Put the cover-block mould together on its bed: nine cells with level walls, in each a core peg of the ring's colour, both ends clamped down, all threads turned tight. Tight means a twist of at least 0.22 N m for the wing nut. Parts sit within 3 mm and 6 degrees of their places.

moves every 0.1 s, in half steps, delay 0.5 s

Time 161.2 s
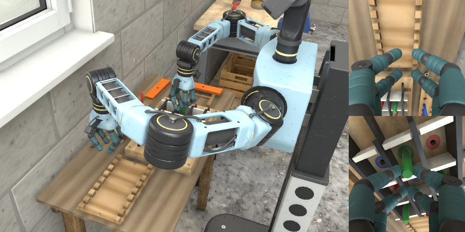C536 R514693528493599490574499433009t519488630i519513630m481506631r481496631e567633593 L458675448500600500407500536013t519515631i519485631m481485631r481514631e503616386

Rt500506498i500488495m500488494r500512494
Rt500501500i500501500m500499500r500499500
Rt500498500i500502500m500502500r500498500
Rt500496500i500504500m500504500r500496500
Rt500493500i500506500m500511500r500490500
Rt500493501i500507501r500488500
Rt500497501i500502501m500508500
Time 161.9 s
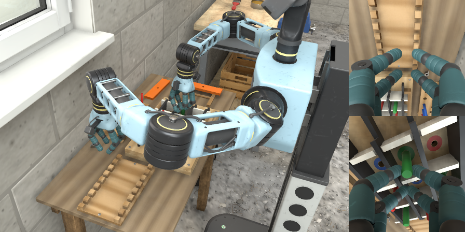C536 R514694528493599490574499433011t519487630i519514630m481507631r481495631e567633593 L458675448500600500407500536013t519515631i519485631m481485631r481514631e503616386

Rt500501501
Rt500502500m500502500
hold
R502492500
R502480500
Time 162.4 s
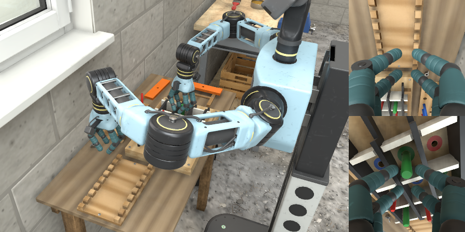C536 R514694528493599490574499433025t519479631i519521631m481517631r481484631e567633593 L458675448500600500407500536013t519515631i519485631m481485631r481514631e503616386

R498468500
R488458500e489478494
R462460500e476478484
R423472502
R392486502
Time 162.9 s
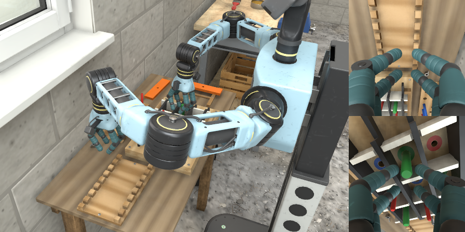C536 R514693528493599490574499433022t519481631i519519631m481519631r481481631e567633593 L458675448500600500407500536013t519515631i519485631m481485631r481514631e503616386

R372494503502500502500
R366498504
R364498504
R366498504
R368500502
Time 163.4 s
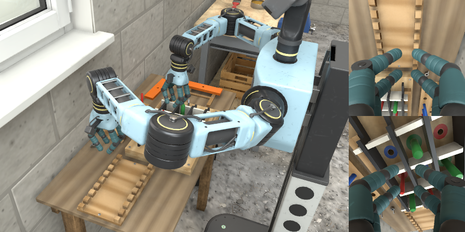C536 R504687529493599490574498433022t519481631i519519631m481519631r481481631e561630589 L458675448500600500407500536013t519515631i519485631m481485631r481514631e503616386

R390508503
R425522503
R459526502
hold
hold
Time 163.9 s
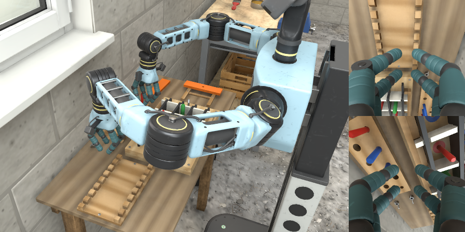C536 R475686529493599490574498433022t519481631i519519631m481519631r481481631e545631573 L458675448500600500407500536013t519515631i519485631m481485631r481514631e504616386

hold
hold
R500514500502500502500
R500526502
R502536502
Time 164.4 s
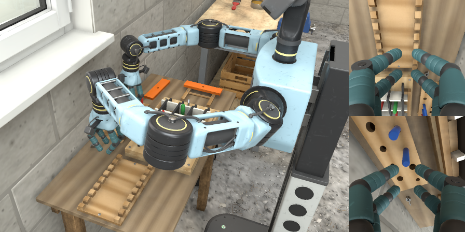C536 R465690529492599490574499433022t519481631i519519631m481519631r481481631e540632564 L458675448500600500407500536013t519515631i519485631m481485631r481514631e504616386

R502534502
R504524501
hold
hold
hold
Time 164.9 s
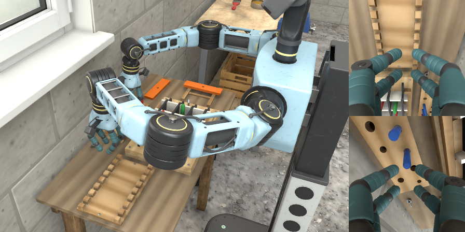C536 R464694530492599491574500433022t519481631i519519631m481519631r481481631e540634564 L458675448500600500407500536013t519515631i519485631m481485631r481514631e504616386

hold
Rt500504500i500495500m500495500r500506500
hold
Rt500504500i500495500m500495500
Rt500504500i500495500m500494500r500506500
Rt500504500i500495500m500495500r500506500
Rt500504500i500495500m500495500r500506500
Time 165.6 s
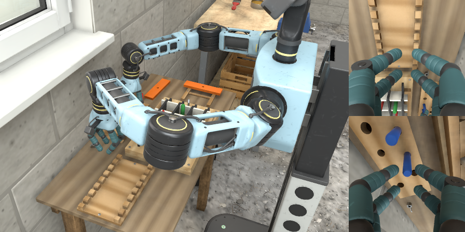C536 R464697529491599491574501433022t519481631i519519631m481519631r481481631e540635564 L458675448500600500407500536013t519515631i519485631m481485631r481514631e504616386

Rt500499500i500500499m500494500r500506500
Rm500494500r500505500
Rt500502499i500496498m500498499r500502499
Rt500509497i500487496m500491495r500510495
Rt500514494i500479491m500483490r500518489
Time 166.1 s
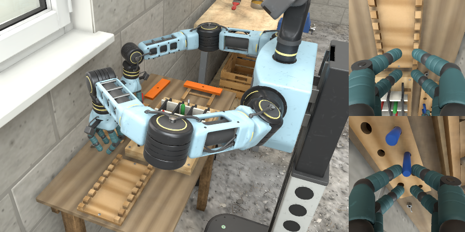C536 R464697529491599491574501433010t519487631i519513632m481511631r481490631e540635564 L458675448500600500407500536013t519515631i519485631m481485631r481514631e504616386

Rt500517492i500475487m500478486r500523486
R502488500i500475487m500479488
R502468500t500515493r500521487
R502438500
R504410501
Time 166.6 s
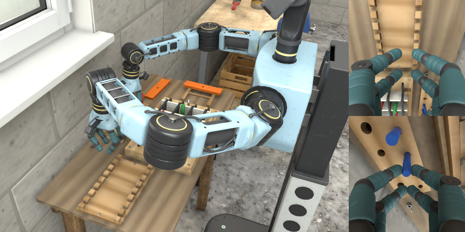C536 R464697529491599491574501433008t519488631i519512631m481507631r481494631e540635564 L458675448500600500407500536013t519515631i519485631m481485631r481514631e504616386

R508388499
R519376495
R543392484
R579426472
R609462460500500498500
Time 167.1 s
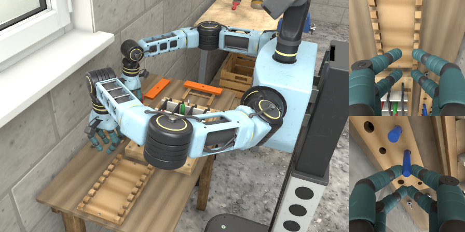C536 R464691529491599491574501433006t519488630i519511631m481506630r481495630e540632564 L458675448500600500407500536013t519515631i519485631m481485631r481514631e504616386

R628484455
R635496454e541490553
R635500452
R631510453
R622528456
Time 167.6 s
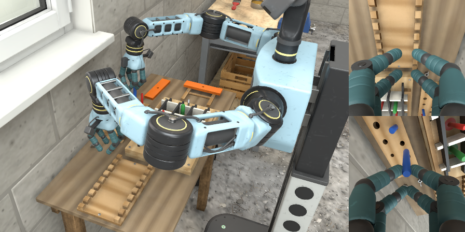C536 R472670526491599492574501433006t519488630i519511631m481506630r481495630e544623571 L458675448500600500407500536013t519515631i519485631m481485631r481514631e504616386

R596552466
R560580479
R528590490
R510582498
R506558501
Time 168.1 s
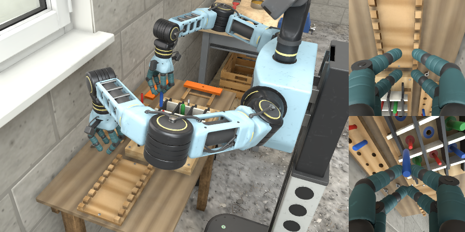C536 R498669516490599492574502433006t519488630i519511631m481506630r481495630e552622581 L458675448500600500407500536013t519515631i519485631m481485631r481514631e504616386

hold
hold
hold
R502500500
hold
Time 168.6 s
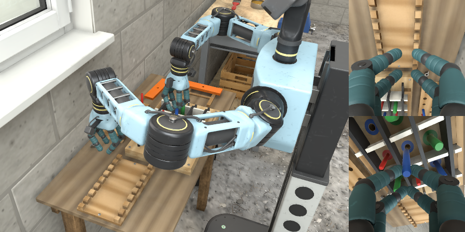C536 R508685513492599492574500433006t519488630i519511631m481506630r481495630e553629582 L458675448500600500407500536013t519515631i519485631m481485631r481514631e503616386

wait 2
R502500500
R502506498498500500500
R502510498
R502512500
R502510500
R502508500
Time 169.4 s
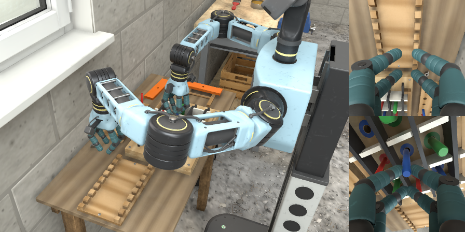C536 R508688513492599492574500433006t519488630i519511631m481506630r481495630e553629582 L458675448500600500407500536013t519515631i519485631m481485631r481514631e503616386

R504506501
hold
R504502501
R502502500
R502504500
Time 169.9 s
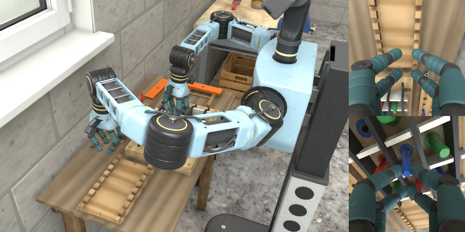C536 R508690512492599491574500433006t519488630i519511631m481506630r481495630e553631582 L458675448500600500407500536013t519515631i519485631m481485631r481514631e503616386

R502508500t500515494i500475486
R502510500
R502512500
R502512502
R502512502
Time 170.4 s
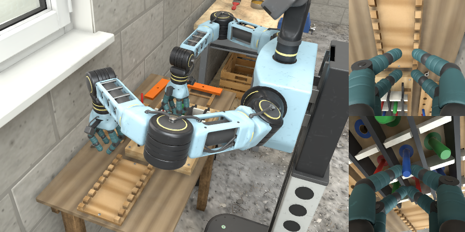C536 R508691512492599491574500433006t519488630i519511631m481506630r481495630e553631582 L458675448500600500407500536013t519515631i519485631m481485631r481514631e503616386

R502510502
hold
R504502501
hold
hold
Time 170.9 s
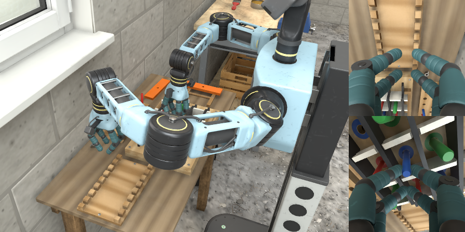C536 R508693512492599491574500433006t519488631i519511631m481506630r481495630e553632582 L458675448500600500407500536013t519515631i519485631m481485631r481514631e503616386

hold
Rt500511495i500480490m500484491r500516491
R502500500t500504498i500493497m500495497r500506497
Rt500499500i500501500m500501500r500499500
Rt500497500i500503500m500503500r500497500
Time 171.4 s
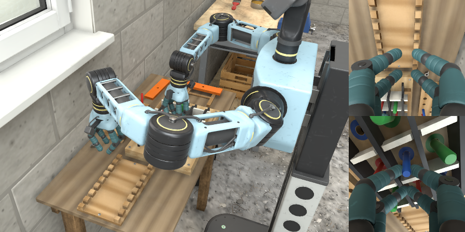C536 R508694512492599491574500433008t519487631i519512631m481507630r481495630e553633582 L458675448500600500407500536013t519515631i519485631m481485631r481514631e503616386

Rt500495500i500505500m500505500r500495500
Rt500492500i500507500m500509500r500489500
Rt500495500i500505500m500509500
Rt500499501m500507501r500492501
Rt500501500
Rr500498500
R502496500
R502486500m500501500r500499500
R502474502
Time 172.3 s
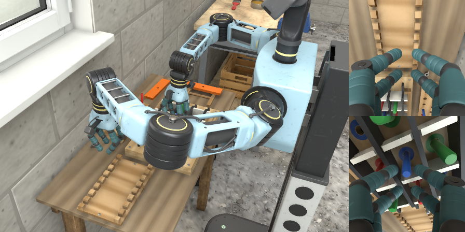C536 R508694512492599491574500433022t519480631i519519631m481516630r481484631e553633582 L458675448500600500407500536013t519515631i519485631m481485631r481514631e503616386

R495462505
R484458514
R454468534
R427482554
R405492568
R396496573
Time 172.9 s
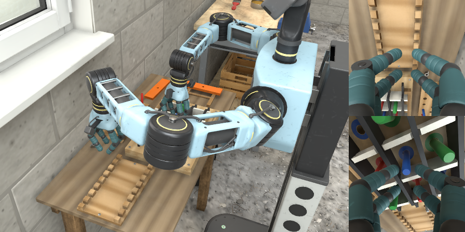C536 R508692513492599491574500433021t519481631i519519631m481518631r481482631e553631582 L458675448500600500407500536013t519515631i519485631m481485631r481514631e503616386

R391498576
R391498576
R395500575502500502500
R404504570
R429516554
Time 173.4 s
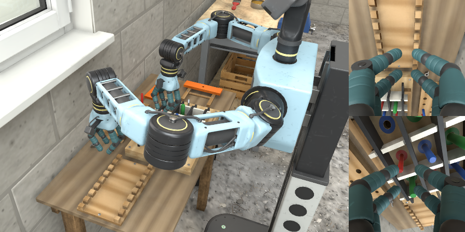C536 R495687521493599491574499433021t519481631i519519631m481519631r481482631e552630581 L458675448500600500407500536013t519515631i519485631m481485631r481514631e503616386

R454524534
R479522517
hold
hold
hold
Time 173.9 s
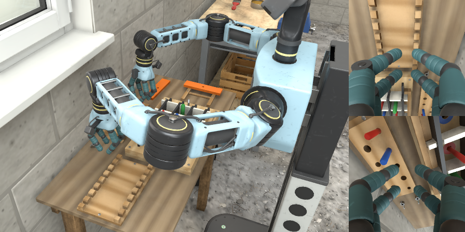C536 R473687536493599490574498433021t519481631i519519631m481519631r481482631e546631574 L458675448500600500407500536013t519515631i519485631m481485631r481514631e504616386

hold
R502514502
R501526504502500502500
R501536504
R504534503
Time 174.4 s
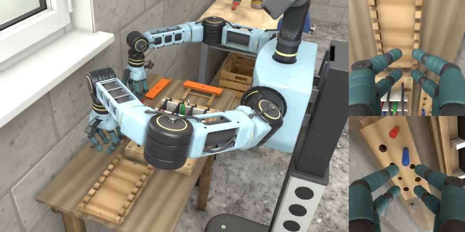C536 R469690540492599491574500433021t519481631i519519631m481519631r481482631e545633572 L458675448500600500407500536013t519515631i519485631m481485631r481514631e504616386

R504524501
R504512501
hold
hold
hold
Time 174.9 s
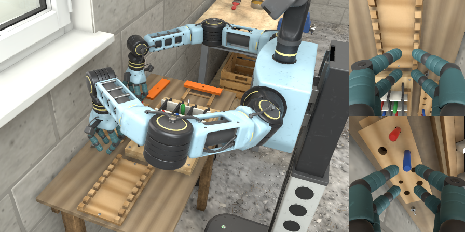C536 R468695540492599492574501433021t519481631i519519631m481519631r481482631e545635572 L458675448500600500407500536013t519515631i519485631m481485631r481514631e504616386

Rt500504500i500495500m500495500r500505500
hold
Rt500504500i500495500m500495500r500505500
Rt500504500i500495500m500495500r500505500
Rt500504500i500495500m500495500r500505500
Rt500504500i500495500m500495500r500505500
Rt500499500i500500499m500495500r500505500
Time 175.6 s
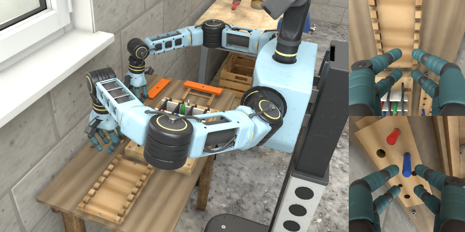C536 R468697540491599492574501433018t519483631i519517631m481517631r481483631e545636572 L458675448500600500407500536013t519515631i519485631m481485631r481514631e504616386

Ri500500499m500495500r500505500
Rt500501500i500497499m500497500r500503500
Rt500508497i500488496m500492496r500508496
Rt500514495i500480492m500484491r500516491
Rt500517492i500475487m500478486r500522486
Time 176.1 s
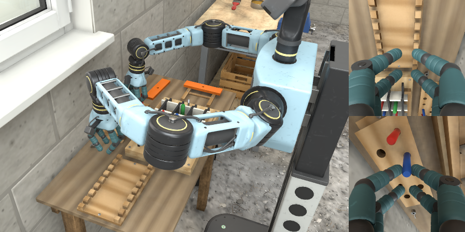C536 R468697540491599492574501433009t519487631i519513632m481510631r481490631e545635572 L458675448500600500407500536013t519515631i519485631m481485631r481514631e504616386

R502488500
R502468500i500475487m500480488
R502440500r500520488
R502412500
R518402499e505448509
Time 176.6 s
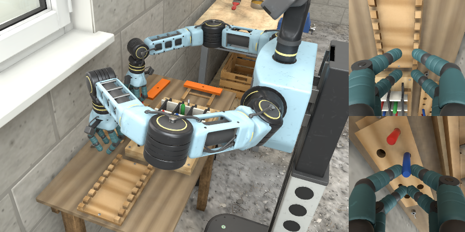C536 R468697540491599492574501433007t519488631i519511631m481506630r481495630e545636572 L458675448500600500407500536013t519515631i519485631m481485631r481514631e504616386

R546408493e520452527
R579430486
R608460480498500498500
R627482479
R635494476
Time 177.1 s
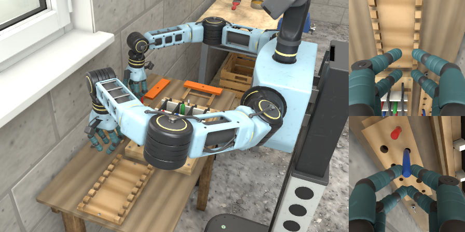C536 R468687540491599492574501433006t519488631i519511631m481505630r481495630e545630573 L458675448500600500407500536013t519515631i519485631m481485631r481514631e504616386

R621514478
R590544483
R556564490
R527566494
R512550498
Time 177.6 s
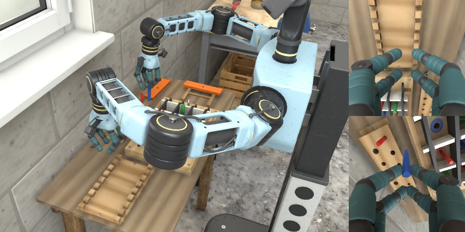C536 R486676537491599492574501433006t519488631i519511631m481505630r481495630e557625585 L458675448500600500407500536013t519515631i519485631m481485631r481514631e504616386

R506528499
hold
hold
hold
R502500500
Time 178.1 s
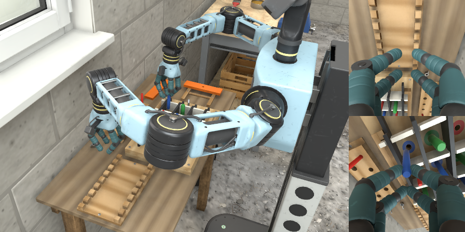C536 R501685534492599491574500433006t519488631i519511631m481505630r481495630e562629590 L458675448500600500407500536013t519515631i519485631m481485631r481514631e503616386

hold
hold
R502502500
R502506498
R502510498498500500500
R502512498
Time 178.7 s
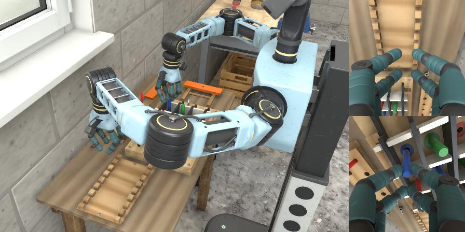C536 R501687534492599491574500433006t519488631i519511631m481505630r481495630e562630590 L458675448500600500407500536013t519515631i519485631m481485631r481514631e503616386

R502512500
R502508500
R502506500
hold
R502502500
R502502500
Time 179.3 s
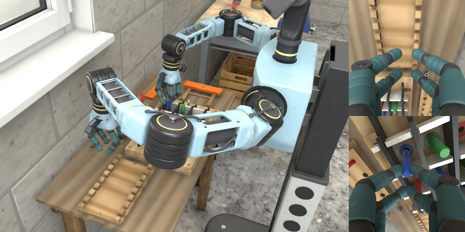C536 R501690533492599490574499433006t519488631i519511631m481505630r481495630e562631590 L458675448500600500407500536013t519515631i519485631m481485631r481514631e503616386

R502504500
R504506501
R504510501
R502512500
R502512500
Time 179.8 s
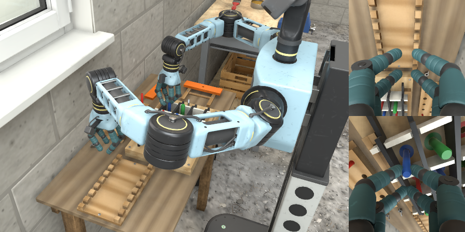C536 R501691534492599490574499433006t519488631i519511631m481505630r481495630e562632590 L458675448500600500407500536013t519515631i519485631m481485631r481514631e503616386

R502512500
R502512500
hold
hold
Rt500514494i500476487m500481489r500519489
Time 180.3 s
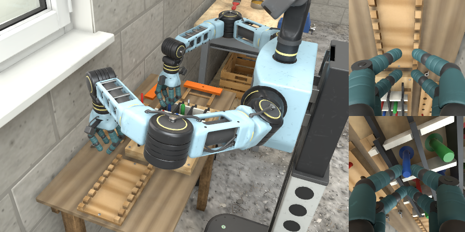C536 R501693534492599490574499433006t519488631i519511631m481505630r481495630e562632590 L458675448500600500407500536013t519515631i519485631m481485631r481514631e503616386

Rt500507497i500488494m500490495r500510495
Rt500499500i500501500m500501500r500499500
Rt500498500i500503500m500502500r500498500
Rt500496500i500504500m500504500r500496500
Rt500494500i500505500m500509500r500491500
Rt500494500i500505500r500491500
Rt500498501i500502500m500507501
Rm500504501r500496501
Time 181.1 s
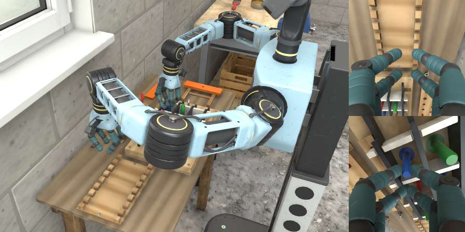C536 R501694534492599490574499433009t519487631i519512631m481507630r481494630e562633590 L458675448500600500407500536013t519515631i519485631m481485631r481514631e503616386

Rt500502500
R502498500
R502490500m500501500r500499500
R504478499
R500466502
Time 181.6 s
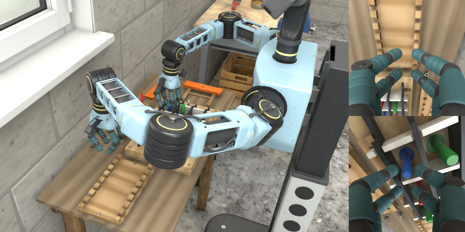C536 R501694534492599490574499433020t519481631i519518631m481516631r481484631e562633590 L458675448500600500407500536013t519515631i519485631m481485631r481514631e503616386

R493458507
R469464519
R440476535
R415486552
R400494560
R397498563502500502500
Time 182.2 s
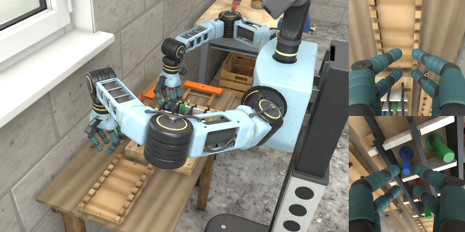C536 R501691534492599490574499433018t519483631i519518631m481517631r481483631e562631590 L458675448500600500407500536013t519515631i519485631m481485631r481514631e503616386

R402502562
R421510551
R448522533
R473524518
hold
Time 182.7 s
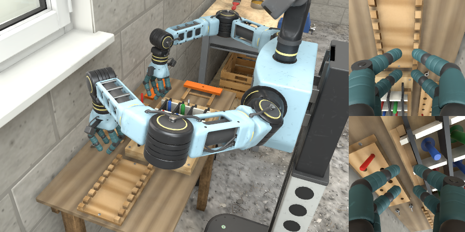C536 R486687542493599490574498433018t519483631i519518631m481517631r481482631e556631585 L458675448500600500407500536013t519515631i519485631m481485631r481514631e503616386

hold
hold
hold
R502512500502500500500
R504526501
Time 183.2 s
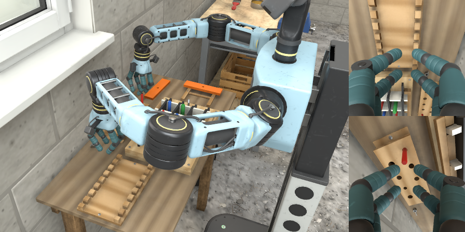C536 R473690550493599490574499433018t519483631i519518631m481517631r481482631e550633579 L458675448500600500407500536013t519515631i519485631m481485631r481514631e504616386

R504536501
R504534501
R504524501
hold
hold
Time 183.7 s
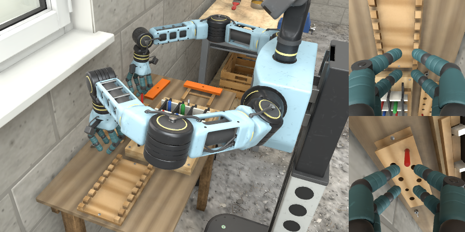C536 R472692551492599491574500433018t519483631i519518631m481517631r481482631e550633579 L458675448500600500407500536013t519515631i519485631m481485631r481514631e504616386

hold
hold
Rt500505500i500495500m500495500r500505500
hold
Ri500495500m500495500r500505500
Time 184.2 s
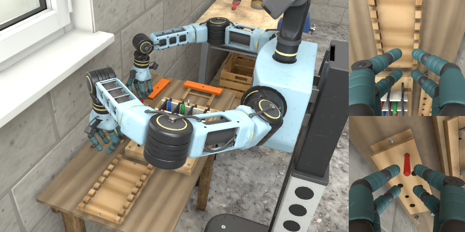C536 R472697551492599492574500433018t519483631i519518631m481517631r481482631e550635579 L458675448500600500407500536013t519515631i519485631m481485631r481514631e504616386

Rt500505500i500495500m500495500r500505500
Rt500505500i500495500m500495500r500505500
Rt500503500i500497500m500495500r500505500
Rt500499500i500500499m500495500r500505500
Rm500495500r500505500
Rt500505498i500493497m500496498r500504498
Rt500511496i500485494m500489494r500511494
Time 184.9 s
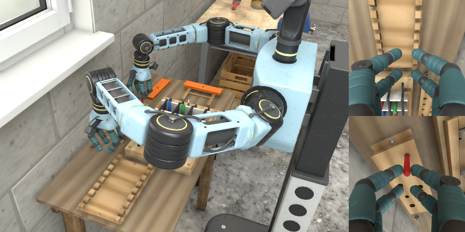C536 R472697551492599492574500433007t519489631i519512631m481511631r481488631e550635579 L458675448500600500407500536013t519515631i519485631m481485631r481514631e504616386

Rt500515493i500478490m500482489r500518489
Rt500515493i500477489m500481489r500518489
R502486500m500482490
R502466500t500513494r500517490e500476500
R502436500e498466500
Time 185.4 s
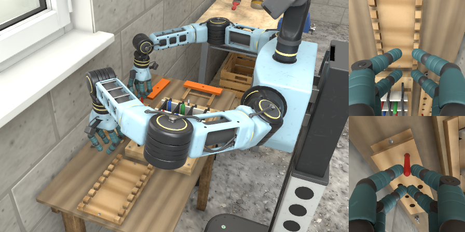C536 R472697551492599492574500433006t519489631i519512631m481506631r481493631e550635579 L458675448500600500407500536013t519515631i519485631m481485631r481514631e504616386

R502408500
R509386495
R520376491
R548392479
R581428462
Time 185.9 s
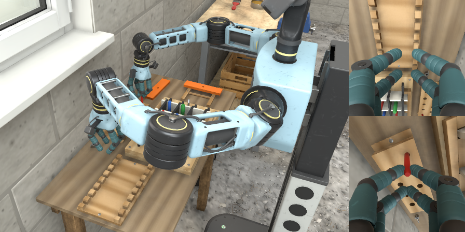C536 R472694551492599492574500433004t519491631i519511631m481505630r481495630e550632579 L458675448500600500407500536013t519515631i519485631m481485631r481514631e504616386

R609464448
R626488440
R631496439
R633500437
R633502437
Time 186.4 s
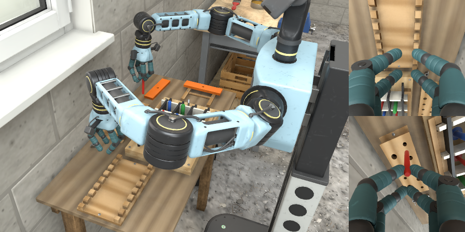C536 R476672548491599492574501433004t519491631i519511631m481505630r481495630e554623582 L458675448500600500407500536013t519515631i519485631m481485631r481514631e504616386

R633502435e537494522
R629510439e533494519
R622526442
R596550454
R561580473
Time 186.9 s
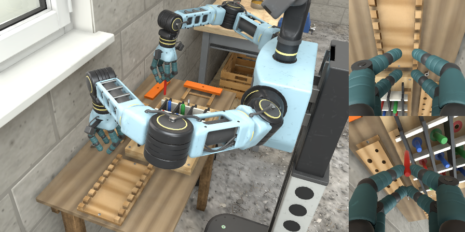C536 R502669536491599492574502433004t519491631i519511631m481505630r481495630e565623591 L458675448500600500407500536013t519515631i519485631m481485631r481514631e503616386

R528590486
R511584496
R506558499
R504532499
hold
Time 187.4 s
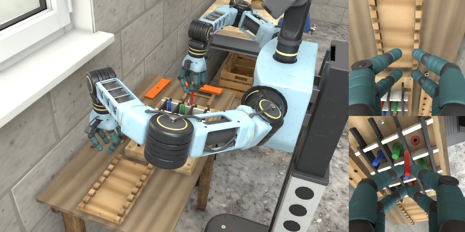C536 R525674525491599492574502433004t519491631i519511631m481505630r481495630e570624594 L458675448500600500407500536013t519515631i519485631m481485631r481514631e503616386

hold
hold
hold
hold
hold
